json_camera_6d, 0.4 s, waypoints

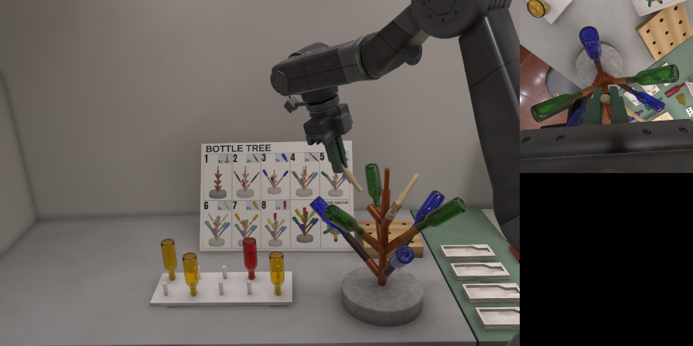R 171 -16 1082, 30 89 35, 60 -46 66, 9. Base. Camera 712, -5 -93 -37
{"arm": {"position": [0.171, -0.016, 1.082], "rotation": [-0.745, -0.010, 0.667, 0.597, -0.456, 0.660], "gripper": 0.009}, "base": [0.000, 0.000, 0.000]}

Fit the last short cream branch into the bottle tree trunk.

{"arm": {"position": [0.168, -0.011, 1.082], "rotation": [-0.746, -0.012, 0.666, 0.598, -0.452, 0.662], "gripper": 0.000}, "base": [0.000, 0.000, 0.000]}
